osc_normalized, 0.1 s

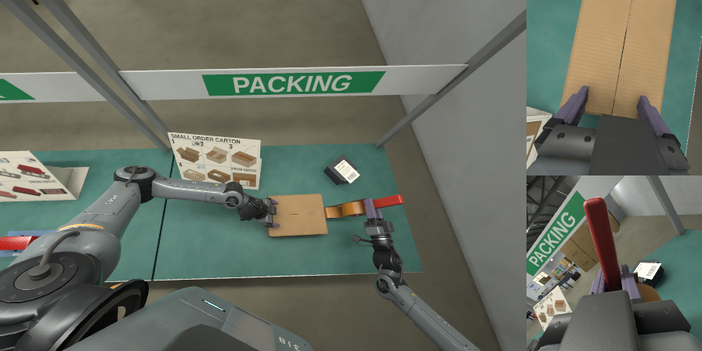R 511 -316 1046, 91 42 0, 36 -78 -52, 26. L 348 17 922, 21 -45 -87, -91 -42 0, 89. Base. Head 22 69. Camera 212 21 1729, 33 14 -93, 38 -93 0

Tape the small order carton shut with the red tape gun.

[-0.030, 0.067, 0.063, -0.098, -0.045, 0.004, 1.00, 0.000, 0.000, 0.000, 0.000, 0.000, 0.000, -0.88, 0.000, 0.000, 0.000, 0.000, 0.000]
